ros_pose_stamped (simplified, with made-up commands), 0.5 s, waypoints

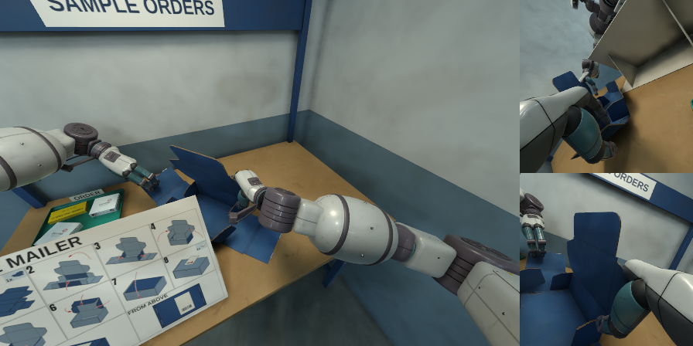R 638 103 115, 32 37 -87, 87 26 43, 41, tips 21 27 153, 30 88 154, 5 88 154. L 680 458 106, 12 -38 -92, 38 87 -31, 38, tips 22 -29 154, 30 -87 154, 5 -87 154. Base. Head 3 40. Camera 225 4 568, 76 4 -64, 5 -100 0
right_pose: {position: {x: 0.6383, y: 0.1033, z: 0.1155}, orientation: {x: 0.556, y: 0.792, z: 0.251, w: 0.027}}
right_gripper: {position: 0.0407}
right_thumb: {thumb_x: 0.0215, thumb_y: 0.0274, thumb_z: 0.1530}
right_index: {index_x: 0.0300, index_y: 0.0884, index_z: 0.1539}
right_middle: {middle_x: 0.0054, middle_y: 0.0885, middle_z: 0.1543}
left_pose: {position: {x: 0.6799, y: 0.4583, z: 0.1063}, orientation: {x: 0.181, y: 0.962, z: -0.179, w: 0.097}}
left_gripper: {position: 0.0380}
left_thumb: {thumb_x: 0.0216, thumb_y: -0.0287, thumb_z: 0.1537}
left_index: {index_x: 0.0301, index_y: -0.0873, index_z: 0.1544}
left_middle: {middle_x: 0.0055, middle_y: -0.0870, middle_z: 0.1543}
base: {forward: 0.0000, left: 0.0000, turn_left: 0.000}
head: {pan: 0.051, tilt: 0.698}

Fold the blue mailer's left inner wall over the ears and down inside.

right_pose: {position: {x: 0.6380, y: 0.1036, z: 0.1155}, orientation: {x: 0.555, y: 0.793, z: 0.251, w: 0.028}}
right_gripper: {position: 0.0400}
right_thumb: {thumb_x: 0.0213, thumb_y: 0.0268, thumb_z: 0.1527}
right_index: {index_x: 0.0300, index_y: 0.0879, index_z: 0.1537}
right_middle: {middle_x: 0.0054, middle_y: 0.0887, middle_z: 0.1543}
left_pose: {position: {x: 0.6783, y: 0.4516, z: 0.1096}, orientation: {x: 0.182, y: 0.964, z: -0.166, w: 0.100}}
left_gripper: {position: 0.0274}
left_thumb: {thumb_x: 0.0217, thumb_y: -0.0354, thumb_z: 0.1531}
left_index: {index_x: 0.0301, index_y: -0.0833, index_z: 0.1544}
left_middle: {middle_x: 0.0055, middle_y: -0.0820, middle_z: 0.1543}
